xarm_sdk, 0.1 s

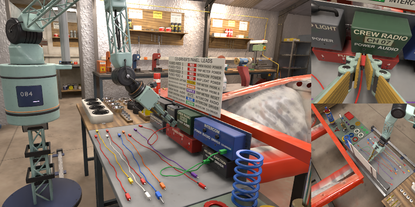R 603 642 147, 1 72 -69, 100 -1 0, 11. Camera 1513 123 483, -88 42 -23, 42 91 1
arm.set_servo_cartesian([603.4, 641.9, 147.3, -179.9, -46.1, 89.3])
arm.set_gripper_position(52)

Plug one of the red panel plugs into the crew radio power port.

arm.set_servo_cartesian([603.4, 644.1, 147.3, -179.9, -46.1, 89.3])
arm.set_gripper_position(0)
